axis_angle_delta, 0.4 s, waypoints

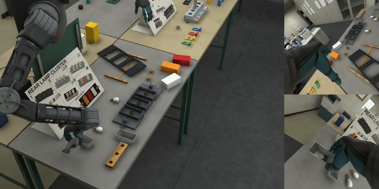R 111 -388 86, 0 1 -100, -86 50 0, 43, tips 16 16 125, 24 73 126, 6 73 126, -10 40 60. L 465 399 297, 0 0 -100, -53 85 0, 96, tips 15 12 123, 21 -106 124, 4 -106 125, -13 -107 122. Base. Camera 381 -1402 1280, 3 74 -67, 100 -5 0

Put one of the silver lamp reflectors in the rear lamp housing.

right position: 8.0 2.5 3.1; rotation: 0.00 0.02 -1.00 12.7; gripper: 2.8; thumb: 0.2 2.2 -0.4; index: -0.1 -1.1 -0.2; middle: 0.0 -1.2 -0.3; ring: 0.0 0.2 -0.4
left position: 0.0 0.0 0.0; rotation: 0.99 0.11 0.03 0.1
base: 0.0 0.0 0.0
